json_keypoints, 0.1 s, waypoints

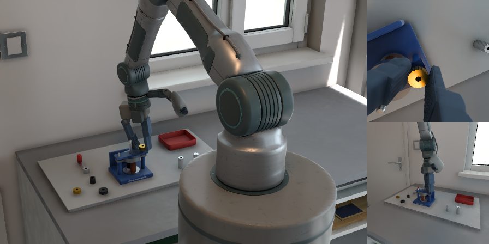R 603 -9 107, -8 -11 -99, -63 -77 14, 22. Base. Camera -915 680 977, 80 -43 -43, -47 -88 1
{"arm": {"points": [613.0, 4.7, 225.9, 616.2, 7.4, 104.1, 589.6, -25.1, 110.1]}, "base": [0.0, 0.0, 0.000]}

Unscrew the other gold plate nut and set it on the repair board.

{"arm": {"points": [612.4, 4.5, 225.5, 618.4, 10.7, 103.0, 585.2, -29.4, 110.6]}, "base": [0.2, 0.1, 0.000]}
